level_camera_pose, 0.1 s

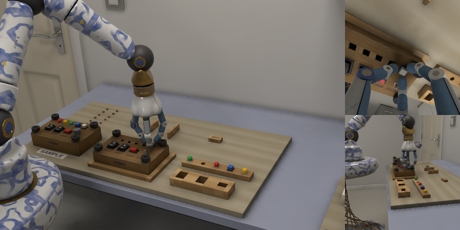R -111 680 1236, 2 100 -2, 86 -3 -51, 21, tips 0 -18 146, 16 9 147, -16 9 146. Base. Camera 766, -3 44 90, 100 7 0
R472670559502600498586497449021t500500500i500500500m500500500 B500500500

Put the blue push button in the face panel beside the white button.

R473665559502600498584497446029t500496501i504503500m496502500
